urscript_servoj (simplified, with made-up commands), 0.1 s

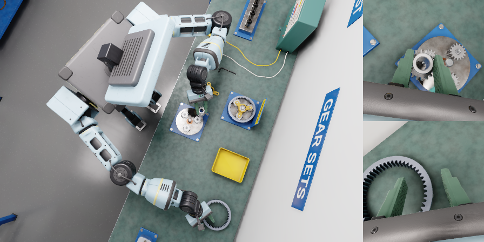R joints 113 18 -83 39 -132 52 47, 841 -286 908, 71 -20 -67, -25 -97 2, 53. L joints 111 50 -70 131 -112 74 44, 486 120 984, 50 -39 -77, -61 -79 1, 29. Torso joints 367. Base. Camera 573 -127 2103, -12 13 -98, 78 63 -1
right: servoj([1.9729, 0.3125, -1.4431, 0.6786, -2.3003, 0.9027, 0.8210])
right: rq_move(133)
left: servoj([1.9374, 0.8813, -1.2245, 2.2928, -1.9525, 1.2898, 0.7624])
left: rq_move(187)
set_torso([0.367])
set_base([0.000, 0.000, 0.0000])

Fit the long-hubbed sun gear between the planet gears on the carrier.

right: servoj([1.9739, 0.3144, -1.4432, 0.6828, -2.3010, 0.9047, 0.8227])
left: servoj([1.9444, 0.7935, -1.2533, 2.2751, -1.9348, 1.2402, 0.6880])
left: rq_move(254)
